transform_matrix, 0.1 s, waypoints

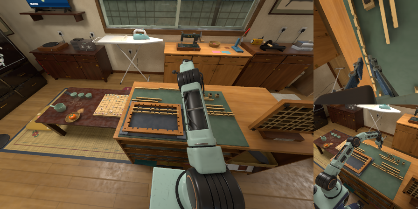R 808 -9 80, 34 -1 -94, -94 4 -34, 20. Base. Head 5 48. Camera -1 142 695, 67 6 -74, 9 -100 0
matrix: -0.041 -0.939 0.342 0.808 -0.999 0.039 -0.012 -0.009 -0.002 -0.342 -0.940 0.080; gripper: 0.020
base: 0.000 0.000 0.000
head: 0.087 0.833

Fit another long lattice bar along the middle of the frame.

matrix: -0.041 -0.940 0.339 0.818 -0.999 0.039 -0.012 -0.009 -0.002 -0.339 -0.941 0.045
head: 0.102 0.832
